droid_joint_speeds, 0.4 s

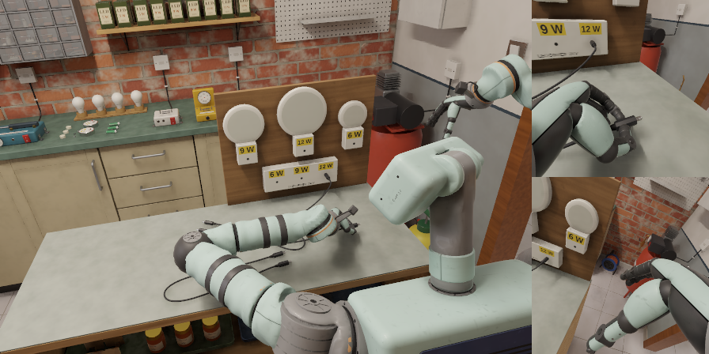R joints 141 92 -83 105 -106 94 -142, 527 -243 278, 8 37 -93, 98 -21 0, 81, tips 13 -10 103, 18 89 104, 3 90 105. L joints 91 60 -69 129 -155 62 -74, 508 -16 26, -1 -73 -69, -100 0 1, 2, tips 14 -27 90, 16 -46 92, 5 -37 54. Torso joints 122. Base. Camera -265 355 677, 85 -15 -50, -21 -98 -6

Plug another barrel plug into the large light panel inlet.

[0.00, 0.00, 0.00, 0.00, 0.00, 0.00, 0.00, 0.00, 0.000, 0.000, 0.000, 0.000, 0.000, 0.000, 0.000, 0.000, 0.000, 0.30, 0.02, 0.23, 0.13, 0.12, 0.75, 0.48, 1.00, 0.003, -0.018, -0.011, 0.003, 0.014, -0.012, 0.000, 0.000, 0.000, 0.000, 0.000, 0.000, 0.000]
